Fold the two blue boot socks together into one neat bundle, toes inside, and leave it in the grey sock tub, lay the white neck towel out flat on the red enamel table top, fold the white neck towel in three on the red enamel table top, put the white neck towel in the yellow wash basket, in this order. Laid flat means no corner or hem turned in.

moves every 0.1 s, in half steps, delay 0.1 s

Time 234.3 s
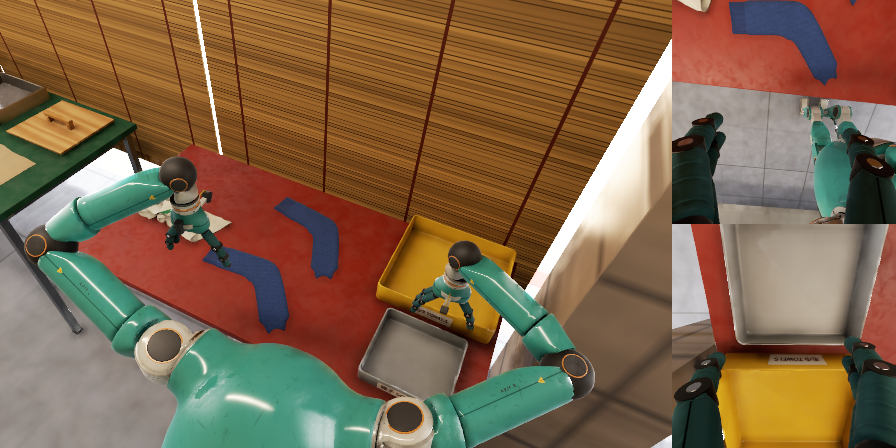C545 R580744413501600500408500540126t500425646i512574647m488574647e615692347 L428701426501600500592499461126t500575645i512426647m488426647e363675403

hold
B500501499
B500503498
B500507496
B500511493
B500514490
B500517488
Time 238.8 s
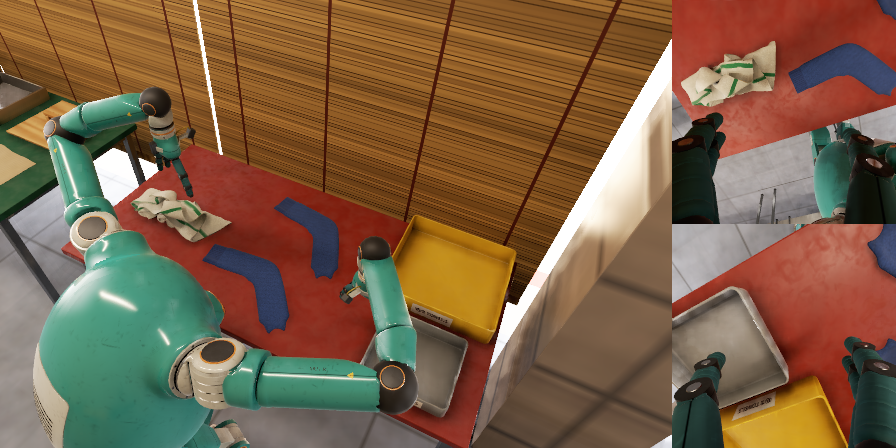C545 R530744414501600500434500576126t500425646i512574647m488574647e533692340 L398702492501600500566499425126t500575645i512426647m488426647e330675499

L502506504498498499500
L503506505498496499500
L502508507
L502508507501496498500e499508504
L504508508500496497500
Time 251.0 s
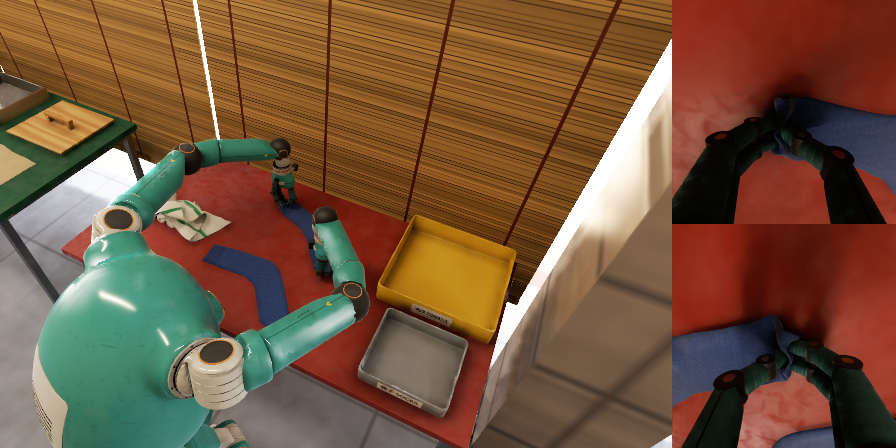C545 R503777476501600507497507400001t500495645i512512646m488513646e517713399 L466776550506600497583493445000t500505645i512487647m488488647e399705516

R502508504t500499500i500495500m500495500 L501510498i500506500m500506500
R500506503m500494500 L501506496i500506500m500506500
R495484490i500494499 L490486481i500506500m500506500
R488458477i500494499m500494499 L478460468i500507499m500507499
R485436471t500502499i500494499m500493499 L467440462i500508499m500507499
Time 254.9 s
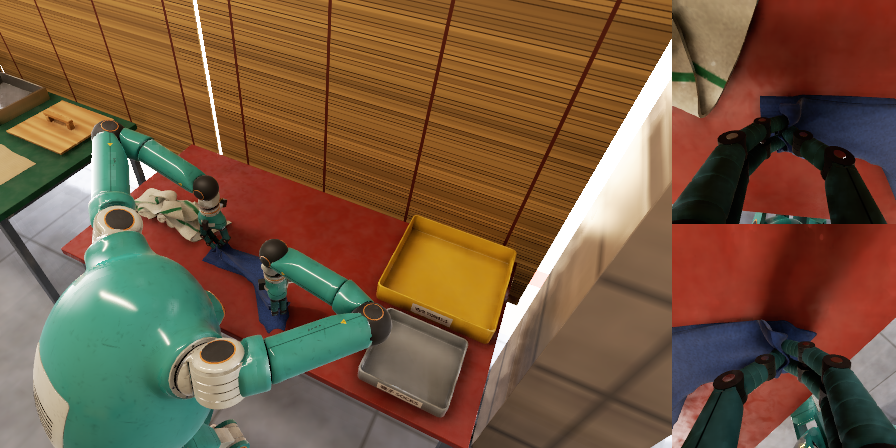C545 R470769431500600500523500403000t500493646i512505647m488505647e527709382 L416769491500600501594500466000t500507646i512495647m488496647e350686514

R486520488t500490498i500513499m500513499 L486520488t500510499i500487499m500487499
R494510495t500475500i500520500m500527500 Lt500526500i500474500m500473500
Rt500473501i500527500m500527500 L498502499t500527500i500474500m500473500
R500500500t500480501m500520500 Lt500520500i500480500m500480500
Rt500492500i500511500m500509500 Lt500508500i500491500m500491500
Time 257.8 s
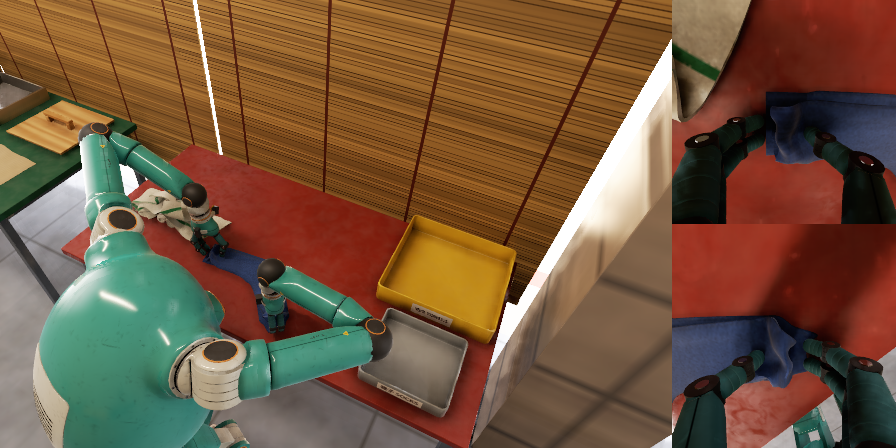C545 R468776428498600509524509403041t500470646i512528646m488528646e528716377 L413776491509600498594490468042t500530646i512471646m488471647e342687511

R500510503502500501500t500506500i500496501m500496501 L504508498t500494500m500505500
R500510506t500506500i500496501m500496501 L507508498t500494500i500505500m500505500
R500510506t500506500i500497501m500496501 L507506498t500494499m500505500
R499510504t500506500i500497501m500496501 Lt500494500i500504501
R499508504t500506500i500497501m500497501 L506506500t500495500i500504501m500504501
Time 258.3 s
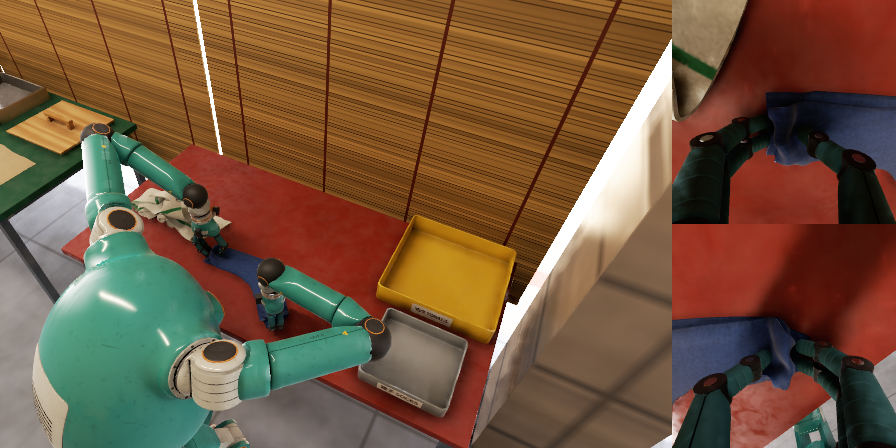C545 R468777429498600509524509403024t500479646i512520646m488520646e528717378 L414776491509600498594491468028t500522645i512476646m488478646e343687511

R499508504t500506500i500497501m500497501 Lt500495500m500504500
R500508506t500506500i500497501m500497501 L504506498t500495500i500504501m500504501
Rt500506500i500497501m500497501 L504506498t500494500i500504500m500505500
R500508503t500506500i500497501m500496501 L506506500t500494500i500504500m500505500
R500508503t500506500i500497501m500496501 L506506500t500494500i500504500m500505500
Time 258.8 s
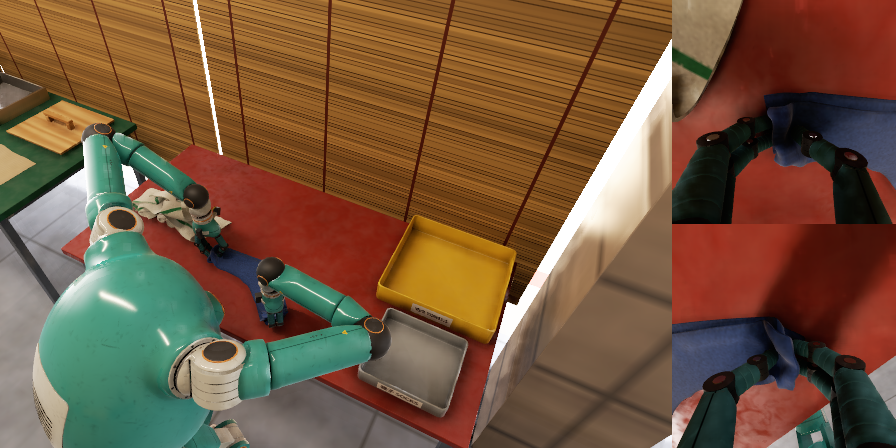C545 R468777430497599510524510404011t500486646i512514646m488514646e528717378 L415776490509600498594490468017t500516646i512481646m488483647e344688512

R500508503t500501499i500496500m500496500 L504506498t500494499i500504500m500505500
R500508503i500496500m500495500 Lt500494500i500504501m500505500
R500508503i500496500m500495500 L503506500t500500499i500504501m500505500
R500508503i500497500m500496500 Lt500501500i500505500m500505500
R499506504i500497501m500496501 L503506500i500506500m500506500
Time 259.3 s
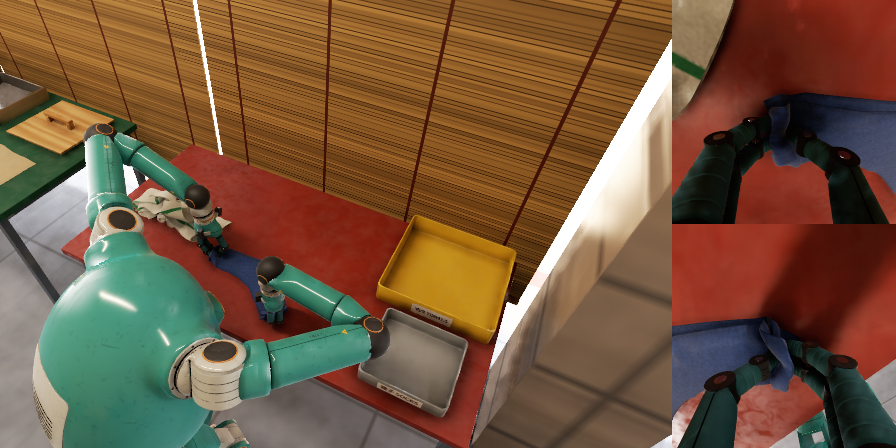C545 R468777431497599510524510404002t500488645i512508646m488507646e527717379 L416776490510599497594490468006t500511645i512486647m488489647e345688512

R499506504i500497501m500496501 Li500505500m500506500
Rt500499500i500496500m500495500 L504504498i500505500m500506499
R499504504498500499500i500496500m500496500 L504506498i500506500m500507499
R498488512493498496500i500495500 Li500506500m500507499
R496468520487496494500t500505498i500497499m500496498e485466545 L502504501i500506500
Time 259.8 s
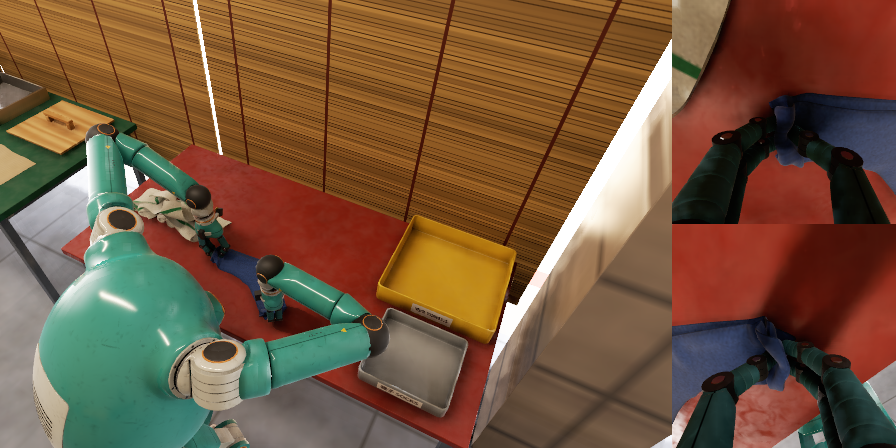C545 R467777432498600509524509404001t500485645i512504647m488503647e527717380 L416776490510599497594490468003t500513646i512492647m488494648e346689513

R494448532481494492500t500514494i500491495m500490494 Li500507499
R492438540476492488500t500522490i500486492m500484491 L502504501498500499500t500497499i500503498m500504498
R487442552473488485500t500523489i500485491m500483491 L500502500496500492500t500489496i500508496m500510496
R484454562470484485500 L497498500495500488500t500481491i500514493m500516492
R477470570467482483500t500521489e413446599 L497494500495500485500t500476487i500518490m500520489
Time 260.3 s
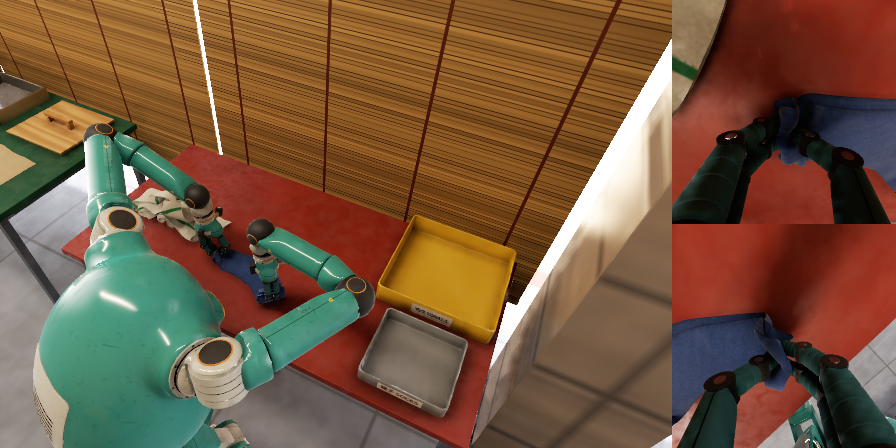C545 R465763442508599489532487406000t500488645i512502646m488502647e519706397 L417776490514599496594486468000t500513646i512495647m488497648e345688512

R473482575466480481500e395436599 L498492499495500485500
R468496572465480483500e376446594 L500494500496500489500t500477488
R463510568466480484500e359468585 L500498500497500495500i500515492
R463522563469482487500e354490570 L500498500498500496500
R466532552474484491500i500485492e365518551
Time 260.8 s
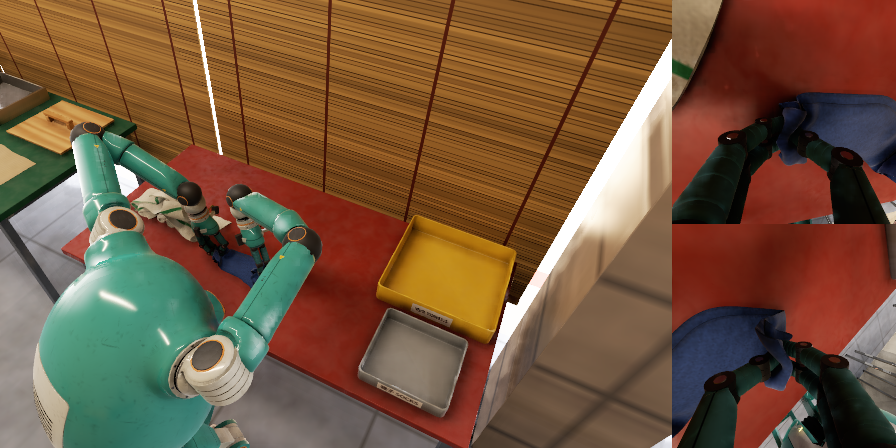C545 R457761460527588461543453423000t500488645i512502646m488502647e488693423 L417775490523597492592476469000t500512645i512497646m488497647e338685508

R474538540481488492500e382534534
R481540529488492495500e409540520
R489532519494496498500e440538509
R492524512496498499500e461532503
Re482520503
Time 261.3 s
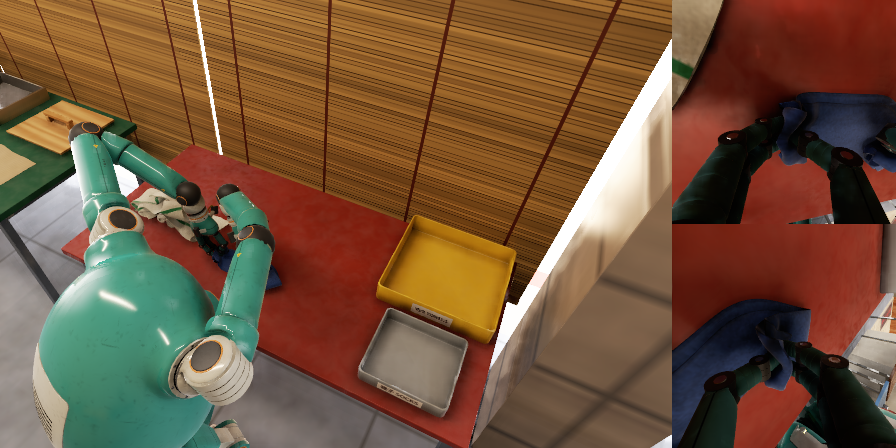C545 R452769468534580451546440435000t500489644i512502646m488502647e460701431 L417775490524597493592475469000t500512645i512497646m488497647e338685508

hold
R502500501501500498500
hold
hold
Rt500520490i500486492m500483491
Rt500512494i500494496m500492495
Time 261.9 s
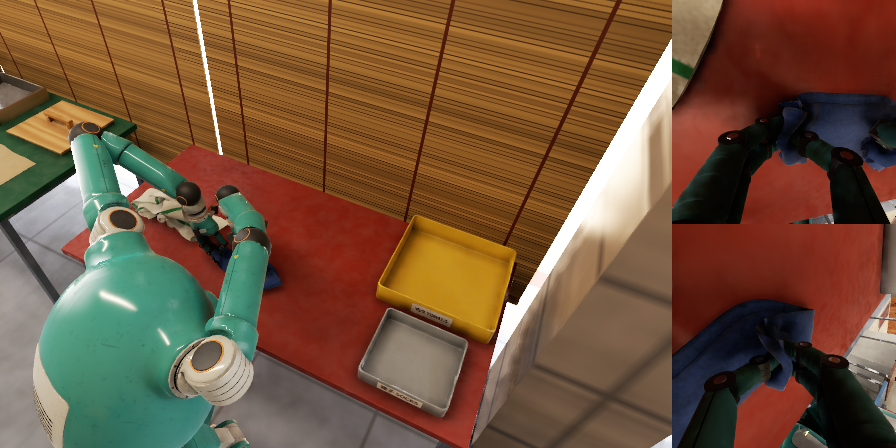C545 R451770469535580450546439435000t500489644i512502646m488502647e457704431 L417775490524597493592475469000t500512645i512497646m488497647e338685508

R500498500502500501500t500497499i500511500m500510499
R499498502t500486501i500521501m500519500
Rt500483502i500523501m500519500
R499500502502500501500i500516501m500518501
Rt500495500i500507500m500510500
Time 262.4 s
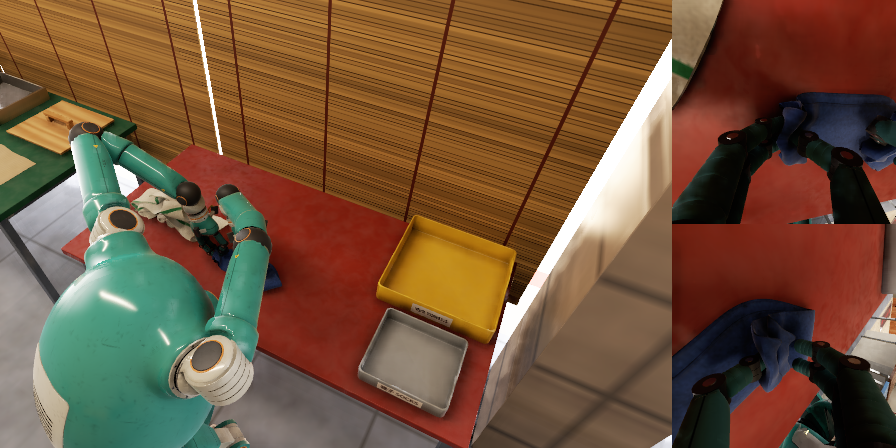C545 R451770469534580451546440435028t500476645i512522647m488519646e458703431 L417775490524597492592475469000t500512645i512497646m488497647e338685508

R500498500t500499500m500505500
R500498500502500501500m500501500
hold
hold
R499496502503500503500
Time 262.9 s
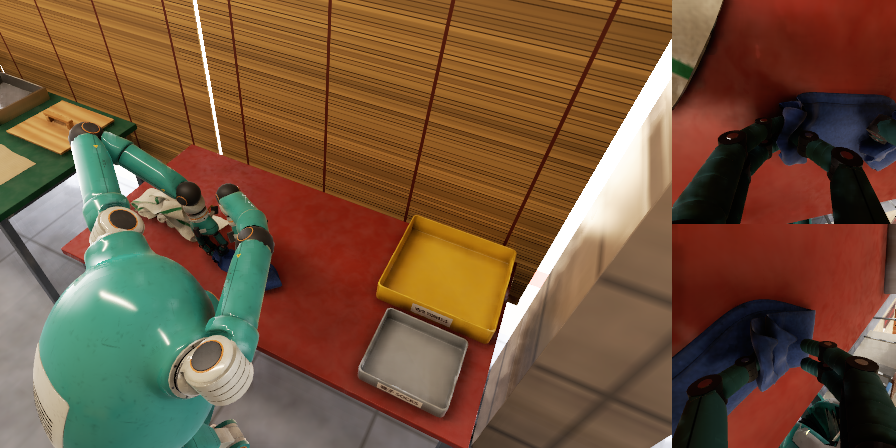C545 R451769469534581452547442434036t500473646i512526647m488526647e459702431 L417775490524597492592475469000t500512645i512497646m488497647e338685508

R492480509512500508500
R490460515520500514500t500496500i500504500m500504500
R500448506527500520500t500487500i500512500m500512500 L503494500502500504500
R512444492532500524500t500482500i500517500m500518500 L507488498505502507500
R530450468529500522500t500486500i500514500e621430450 L511482496505502510500
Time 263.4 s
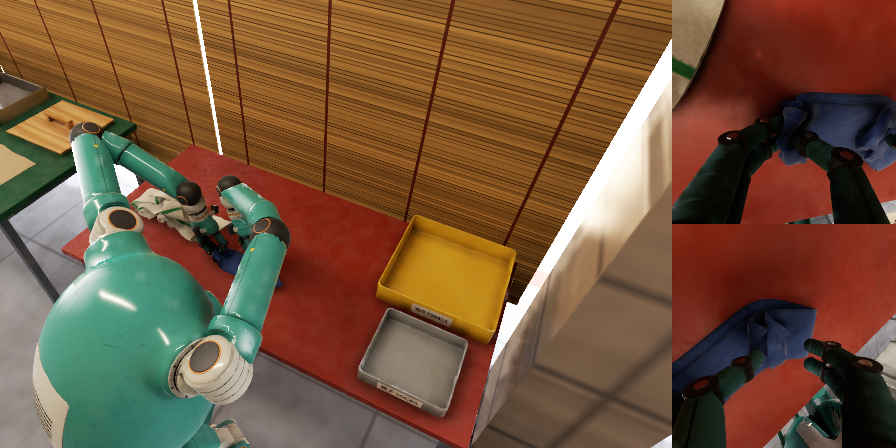C545 R450761471524591467553459426050t500466646i512533647m488533647e470693429 L417774490522597493592477469000t500512645i512497646m488497647e338685508

R552466439523502517500e629444431 L514476496507504514500
R567478418518502516500e635458412 L517470496510504516500
R579484407518500516500m500501500e631468396 L518466494511506518500
R583482402517500514500 L519464493512506520500
R583482400517500514500 L525462492512506520500e573498522
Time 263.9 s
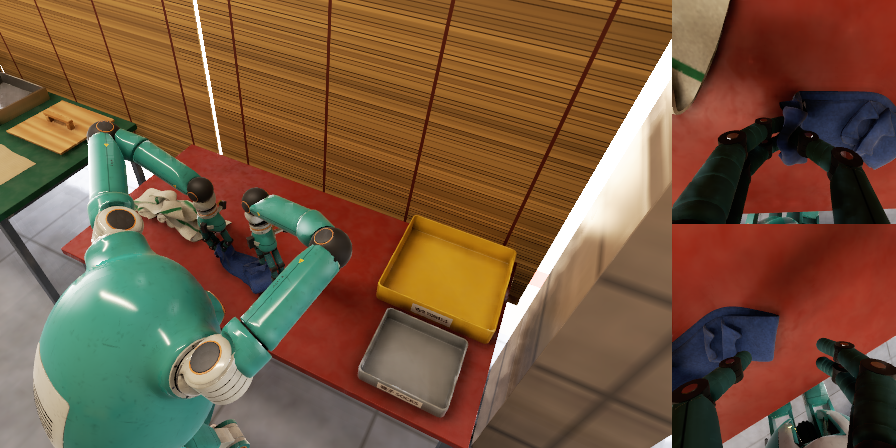C545 R466753453509599488557485419071t500455646i512543647m488544647e504679409 L421766488509600500593492464000t500512645i512497646m488497647e347687513

R581484401515500513500 L532462490514508520500
R579488407512500510500 L544464485516514521500
R573494415508500506500 L555468478517520520500
R561496431505500504500 L566470475519522518500
R549498445 L567476470519524518500
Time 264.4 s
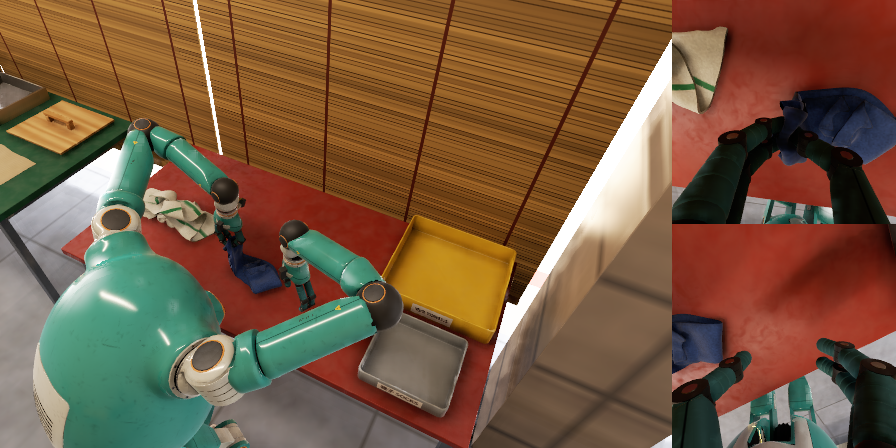C545 R486750429500600500558500418072t500455646i512544647m488544647e527677372 L432756484491599513587514453000t500512645i512497646m488497647e373687518

R540500456e509496440 L567484465519526521500
R530500465 L562492458519528524500
R518500479 L556502450519530524500e637488443
R509502489 L548512444518530526500e628472430
L540522447516526524500e613470423
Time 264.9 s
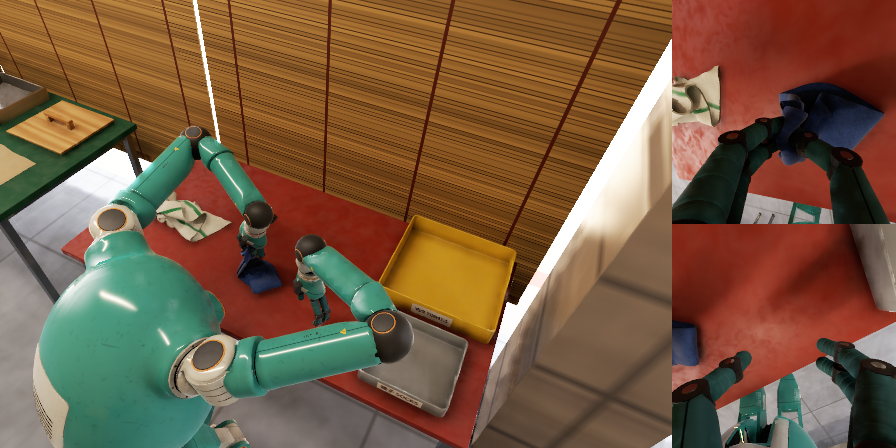C545 R494750420500600500558500418072t500455646i512544647m488544647e530677356 L448754473477591533568540438000t500511645i512497646m488497647e410686510

L532532456512520520500e592476423
L523542467508514515500e570494436
L519542474505510510500t500480489i500514492m500517490
L512544479504508508500t500490494i500503497m500506495
L510534485500506506500t500506499i500487500m500488499
